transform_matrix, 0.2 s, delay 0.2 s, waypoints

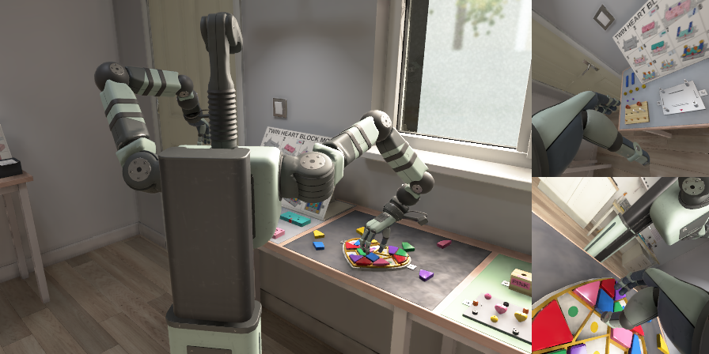R 286 -393 44, -8 16 -98, -53 83 18, 40, tips 12 13 105, 20 66 105, 5 66 105, -8 34 55. L 524 202 307, 0 0 -100, -100 0 0, 81, tips 13 10 103, 18 -89 104, 3 -89 105, -11 -90 102. Base. Camera -914 -262 661, 94 16 -31, 16 -99 -2
right matrix: -0.844 -0.529 -0.084 0.286 -0.536 0.829 0.161 -0.393 -0.016 0.181 -0.983 0.044; gripper: 0.040; thumb: 0.012 0.013 0.105; index: 0.020 0.066 0.105; middle: 0.005 0.066 0.105; ring: -0.008 0.034 0.055
left matrix: 0.000 -1.000 -0.002 0.524 -1.000 0.000 0.001 0.202 -0.001 0.002 -1.000 0.307; gripper: 0.081; thumb: 0.013 0.010 0.103; index: 0.018 -0.089 0.104; middle: 0.003 -0.089 0.105; ring: -0.011 -0.090 0.102
base: 0.000 0.000 0.000

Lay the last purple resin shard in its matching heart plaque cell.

right matrix: -0.923 -0.384 -0.042 0.274 -0.385 0.911 0.146 -0.418 -0.017 0.151 -0.988 0.059; gripper: 0.059; thumb: 0.012 0.003 0.105; index: 0.020 0.076 0.106; middle: 0.005 0.076 0.105; ring: -0.008 0.034 0.054
left matrix: 0.000 -1.000 -0.001 0.524 -1.000 0.000 0.000 0.202 0.000 0.001 -1.000 0.308
